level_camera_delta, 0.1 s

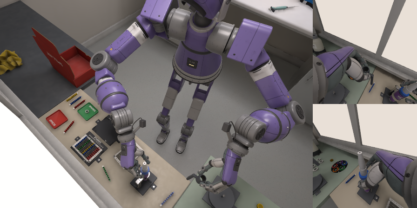R -16 769 203, 58 78 -23, -36 0 -93, 26, tips 15 18 124, 16 75 126, 6 44 74, -10 40 66. L 180 659 145, -65 75 -7, -10 0 99, 21, tips 16 -29 125, 21 -64 125, 4 -64 125, -12 -60 122. Base. Camera 1737, 3 83 55, 100 -4 0

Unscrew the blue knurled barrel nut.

R501500500500539500499t500500500i500500500m500500501r500500500 L500500500500500500485t501491498i499506498m500502500r500500500 B500500500
